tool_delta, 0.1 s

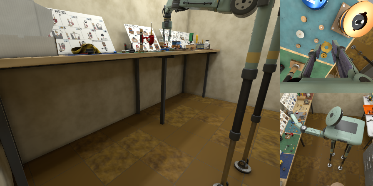R 248 -84 1378, -1 100 0, 94 1 -34, 33. Base. Camera 802, -1 30 95, 100 2 0

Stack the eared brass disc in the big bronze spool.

R520523485500500521497 B500500500
